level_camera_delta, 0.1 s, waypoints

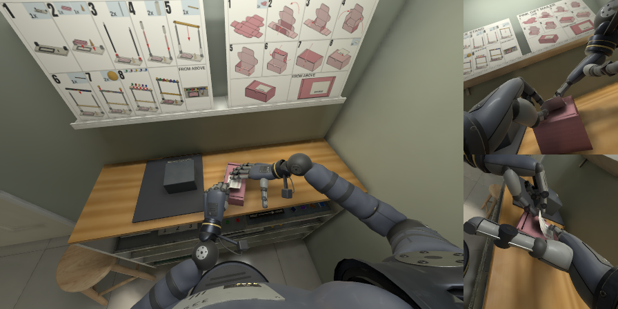R 90 571 326, -10 99 4, -94 -11 32, 96, tips 122 2 32, 27 143 98, 3 152 102, -18 145 98, -38 123 85. L -18 518 289, 26 53 81, 9 82 -57, 2, tips 16 -32 124, 16 -55 125, 7 -43 68, -10 -41 61, -21 -40 55. Base. Head -9 49. Camera 1422, 0 75 66, 100 0 0

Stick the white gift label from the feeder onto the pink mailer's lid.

R504514502512498487500t500499500i500500499m501484515r500500501l500499501 L500501502500500500499t499499500i500500500m500500501r501501501l500500500 B500500500 E501500
